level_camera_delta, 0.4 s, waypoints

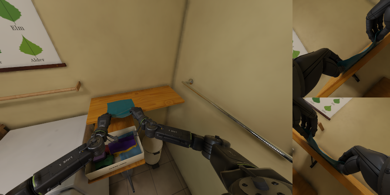R -97 473 477, -45 62 64, -36 -78 51, 0, tips 14 38 102, 19 46 105, 4 45 104, -11 42 102, -24 44 92. L -231 473 430, -7 63 77, 6 78 -63, 0, tips 13 -42 101, 17 -49 105, 4 -46 104, -11 -44 102, -23 -45 92. Base. Head -20 35. Camera 751, 0 58 81, 100 0 0

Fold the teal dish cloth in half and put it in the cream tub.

R503465459485500490500t502514493i498490495m500497498r500500500l500501500 L503464457483501498500t502489495i499513495m500503499r500500500 B500500500
